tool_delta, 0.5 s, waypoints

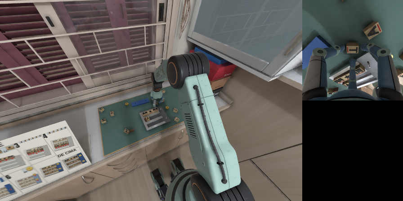R 40 647 543, 0 100 0, 69 0 -72, 47, tips 0 -31 146, 27 16 147, -27 16 147. Base. Camera 685, 0 75 66, 100 0 0

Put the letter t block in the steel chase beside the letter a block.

R500500502500500500493t500502500i498499499m502499499
